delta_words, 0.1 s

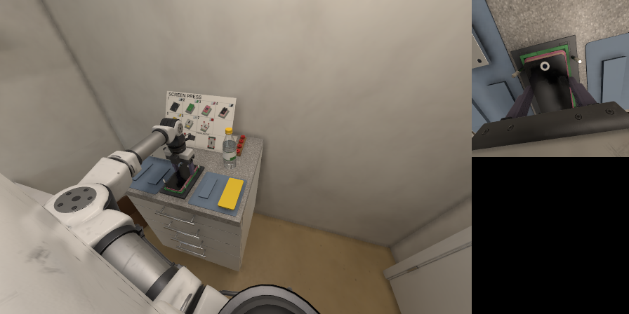R -237 510 517, 0 100 1, 96 1 -28, 70. Base. Camera 554, 0 64 77, 100 0 0

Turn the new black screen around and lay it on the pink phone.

R right 3 down 3 away 3 close 5 B500500500
